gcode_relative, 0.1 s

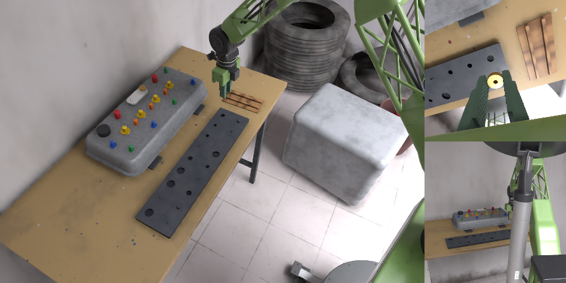R 886 -10 115, -1 0 -100, 17 -99 0, 23. Camera 301 666 933, 44 -46 -77, -72 -70 0

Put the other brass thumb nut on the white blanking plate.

G91 G1 X10.4 Y11.2 Z2.7 A0.2 B0.3 C7.7 S13.6
